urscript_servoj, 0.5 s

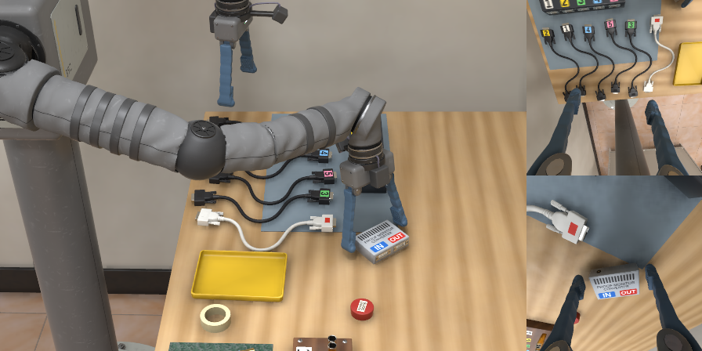R joints 74 15 -83 55 95 -101 124, 690 -152 28, 13 -16 -98, 78 63 0, 116. L joints 103 28 -92 116 -112 108 -140, 412 53 239, 0 0 -100, -23 -97 0, 124. Camera 615 -1482 1126, -8 81 -59, 100 8 -4
servoj([1.2897, 0.2536, -1.4549, 0.9659, 1.6580, -1.7652, 2.1728]) # right
rq_move(16) # right
servoj([1.7957, 0.4842, -1.6059, 2.0267, -1.9606, 1.8769, -2.4377]) # left
rq_move(0) # left

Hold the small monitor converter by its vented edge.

servoj([1.2827, 0.2524, -1.4550, 0.9594, 1.6473, -1.7523, 2.1635]) # right
rq_move(99) # right
